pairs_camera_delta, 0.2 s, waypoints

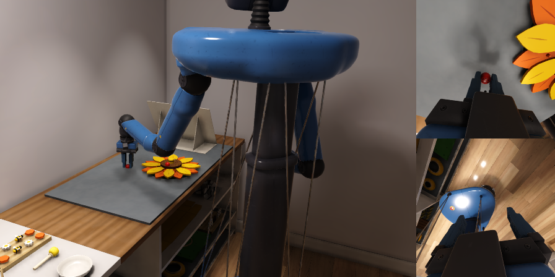R 266 223 1748, -4 95 32, 92 -10 39, 94. L -401 132 1795, -5 95 32, 100 7 -6, 23. Base. Camera 1527, 4 -95 -32

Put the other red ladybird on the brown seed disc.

L: position x=+45 y=-18 z=+43 rotation rx=+0.2 ry=+3.7 rz=+0.8 grip=-9 | base forward=+0 left=+0 turn_left=+0.0
